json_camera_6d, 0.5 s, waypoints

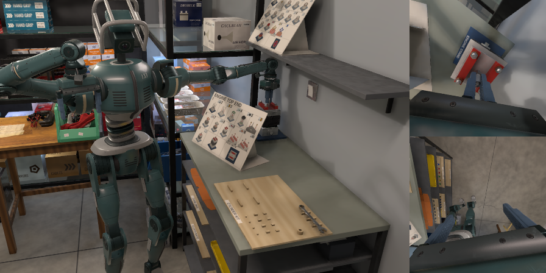R -418 -82 1250, -1 92 40, -82 22 -54, 110. L 360 -201 2086, 0 92 38, 83 -21 51, 10. Base. Camera 842, 1 -92 -40
{"right": {"position": [-0.418, -0.082, 1.250], "rotation": [0.579, 0.330, -0.745, -0.815, 0.220, -0.536], "gripper": 0.110}, "left": {"position": [0.360, -0.201, 2.086], "rotation": [-0.554, -0.318, 0.769, 0.832, -0.208, 0.514], "gripper": 0.010}, "base": [0.000, 0.000, 0.000]}

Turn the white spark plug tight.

{"right": {"position": [-0.418, -0.082, 1.250], "rotation": [0.579, 0.330, -0.745, -0.815, 0.220, -0.536], "gripper": 0.110}, "left": {"position": [0.361, -0.202, 2.086], "rotation": [0.527, -0.328, 0.784, 0.850, 0.197, -0.489], "gripper": 0.000}, "base": [0.000, 0.000, 0.000]}
